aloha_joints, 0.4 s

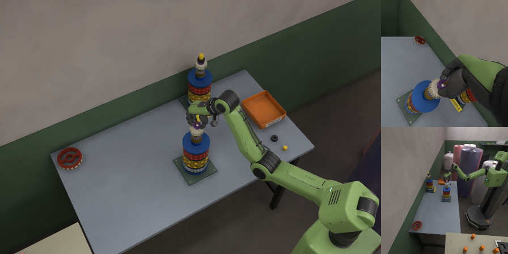R joints 71 -11 70 -103 -7, 695 -35 330, 1 0 -100, 96 28 1, 23, tips 15 27 125, 24 64 126, 6 65 125, -10 43 55. Torso joints 583. Base. Camera 41 610 1590, 43 -40 -81, -66 -75 2
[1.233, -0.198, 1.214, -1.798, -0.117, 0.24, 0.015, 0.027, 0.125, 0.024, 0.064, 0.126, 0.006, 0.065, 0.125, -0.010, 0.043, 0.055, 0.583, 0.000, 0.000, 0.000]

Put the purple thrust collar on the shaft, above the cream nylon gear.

[1.197, -0.200, 1.235, -1.781, -0.134, 0.09, 0.015, 0.037, 0.122, 0.023, 0.060, 0.124, 0.006, 0.061, 0.124, -0.010, 0.043, 0.056, 0.583, 0.000, 0.000, 0.000]
